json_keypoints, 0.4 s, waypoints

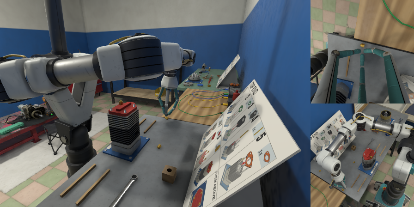R 368 264 44, -9 3 -100, 94 -32 -9, 10, tips 0 -11 199, 10 6 200, -10 6 199. Camera 612 -451 392, -37 86 -36, 92 39 -2
{"arm": {"points": [378.4, 260.3, 163.5, 354.0, 268.2, 45.3, 382.1, 258.8, 42.6], "thumb": [0.0, -11.1, 199.3], "index": [9.9, 5.7, 199.6], "middle": [-9.6, 5.8, 199.2]}}

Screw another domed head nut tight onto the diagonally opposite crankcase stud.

{"arm": {"points": [357.4, 279.8, 161.5, 334.8, 281.4, 41.5, 380.4, 278.0, 41.6], "thumb": [0.0, -20.1, 199.3], "index": [17.1, 9.8, 199.6], "middle": [-17.6, 9.8, 199.2]}}
